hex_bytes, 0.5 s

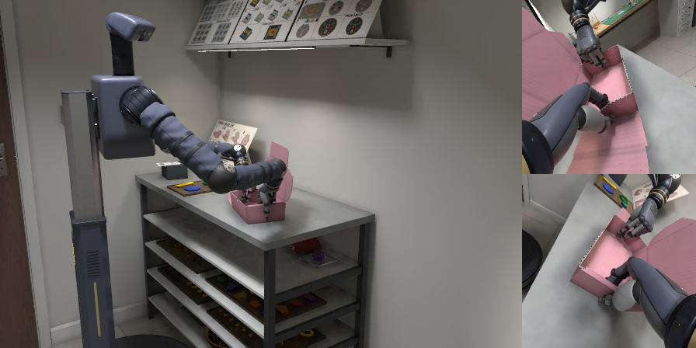R 13 572 1750, 3 100 1, -30 0 95, 6, tips 15 28 125, 22 49 123, 5 49 122, -10 44 55, -21 40 53. L -72 573 1955, -6 98 -21, -51 15 85, 0, tips 14 -41 124, 25 -53 125, 6 -54 125, -10 -44 56, -21 -41 50. Base. Camera 1457, 0 23 97, 100 0 0

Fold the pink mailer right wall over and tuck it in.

81D7EB7308047F582EE7F7EB69886A80B84C8168028478158008008007FB7FD8147DC7F978E847606949FEC800800800800800800800800800800800800800800800800800800
